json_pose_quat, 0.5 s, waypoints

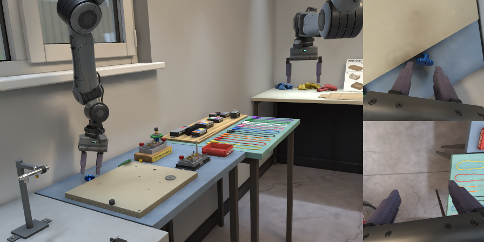R 508 -95 1099, 0 0 -100, 0 100 0, 94. L 45 571 840, -17 13 -98, -68 71 21, 41. Base. Camera -828 -188 1239, 89 40 -21, 40 -91 -6
{"right": {"position": [0.508, -0.095, 1.099], "rotation": [0.000, 0.000, 1.000, 0.000], "gripper": 0.094}, "left": {"position": [0.045, 0.571, 0.840], "rotation": [0.054, 0.372, -0.922, -0.093], "gripper": 0.041}, "base": [0.000, 0.000, 0.000]}

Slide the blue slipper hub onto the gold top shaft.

{"left": {"position": [0.044, 0.574, 0.824], "rotation": [0.053, 0.372, -0.922, -0.093]}}
